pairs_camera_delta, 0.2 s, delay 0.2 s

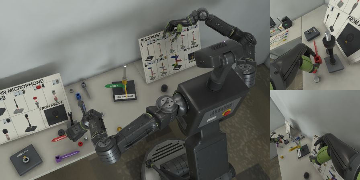R 192 -297 1744, -45 88 16, -83 -48 28, 26, tips 15 18 124, 15 76 126, 6 43 74, -10 40 66, -21 39 60. L -331 236 1648, -18 36 91, 84 -44 33, 8, tips 15 -30 124, 17 -63 125, 7 -43 65, -10 -41 57, -21 -41 52. Base. Camera 1590, 5 -56 -83

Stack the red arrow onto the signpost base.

R: position x=+0 y=+0 z=+0 grip=-1 thumb thumb_x=+0 thumb_y=+0 thumb_z=+0 index index_x=+0 index_y=+0 index_z=+0 middle middle_x=+0 middle_y=+0 middle_z=+0 ring ring_x=+0 ring_y=+0 ring_z=+0 little little_x=+0 little_y=+0 little_z=+0 | L: position x=+22 y=-73 z=-87 rotation rx=+0.4 ry=+6.2 rz=+10.5 grip=-8 thumb thumb_x=+2 thumb_y=-18 thumb_z=-6 index index_x=+2 index_y=+18 index_z=-7 middle middle_x=+0 middle_y=-1 middle_z=-2 ring ring_x=-1 ring_y=-3 ring_z=-1 little little_x=+0 little_y=+0 little_z=+0 | base forward=+0 left=+0 turn_left=+0.0
